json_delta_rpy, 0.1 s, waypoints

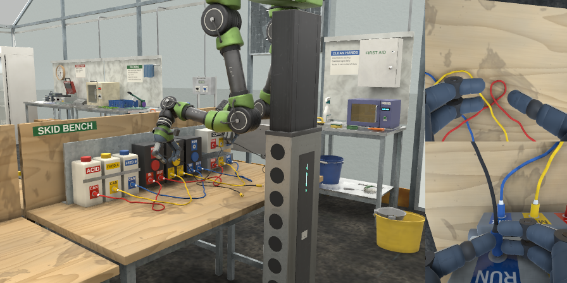R 527 -417 158, 2 -8 -100, -6 99 -8, 2, tips 0 -9 125, 12 10 130, -12 11 130. L 261 333 204, -25 0 -97, 0 100 0, 24, tips 0 21 130, 12 -20 130, -12 -20 130. Base. Camera -921 1419 546, 65 -74 -16, -75 -66 0

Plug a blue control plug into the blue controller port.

{"right": {"position": {"x": 16.9, "y": 0.7, "z": 1.9}, "rotation": {"roll": 0.2, "pitch": -0.4, "yaw": 0.3}, "grip": 0.00, "thumb": {"thumb_x": 0.0, "thumb_y": 10.8, "thumb_z": -6.9}, "index": {"index_x": 0.0, "index_y": -11.2, "index_z": -7.3}, "middle": {"middle_x": 0.0, "middle_y": -12.1, "middle_z": -6.8}}, "left": {"position": {"x": -0.3, "y": 0.1, "z": 0.1}, "rotation": {"roll": 0.2, "pitch": -0.7, "yaw": -0.2}, "thumb": {"thumb_x": 0.0, "thumb_y": -0.3, "thumb_z": -0.3}, "index": {"index_x": 0.0, "index_y": 0.2, "index_z": -0.1}, "middle": {"middle_x": 0.0, "middle_y": -0.3, "middle_z": 0.7}}, "base": {"forward": -0.1, "left": 0.0, "turn_left": 0.0}}
